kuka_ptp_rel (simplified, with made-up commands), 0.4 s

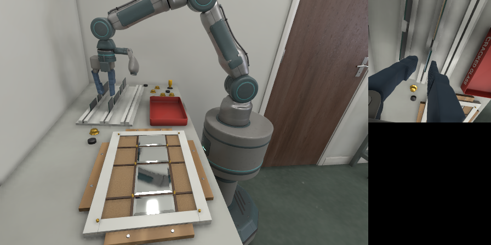R joints 1 29 88 0 63 -87, 615 -12 102, 0 1 -100, -100 7 0, 28. Torso joints 44. Base. Camera 440 808 405, -17 -86 -48, -99 15 8

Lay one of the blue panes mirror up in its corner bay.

PTP_REL {A1 0.15, A2 -0.02, A3 0.25, A4 0.28, A5 -0.46, A6 -0.58}
